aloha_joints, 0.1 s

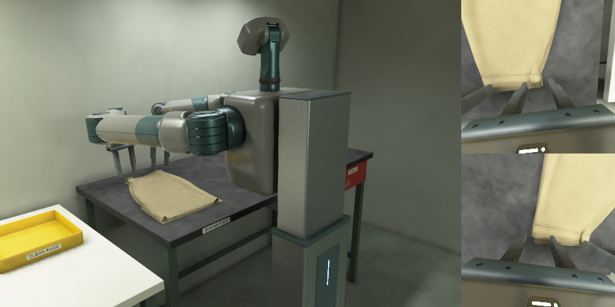R joints 89 7 -97 50 -82 81 -139, 774 -37 917, 0 9 -100, -2 100 9, 60. L joints 86 19 -89 58 91 -84 40, 774 134 917, 0 -9 -100, -3 100 -9, 58. Torso joints 704. Base. Camera -686 859 1432, 71 -66 -27, -68 -73 -2
[1.508, 0.325, -1.561, 1.011, 1.591, -1.466, 0.707, 0.45, 1.559, 0.129, -1.691, 0.873, -1.437, 1.409, -2.431, 0.47, 0.704, 0.000, 0.000, 0.000]

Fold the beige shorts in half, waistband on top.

[1.508, 0.323, -1.561, 1.014, 1.590, -1.466, 0.711, 0.45, 1.559, 0.131, -1.691, 0.875, -1.437, 1.409, -2.431, 0.47, 0.704, 0.000, 0.000, 0.000]
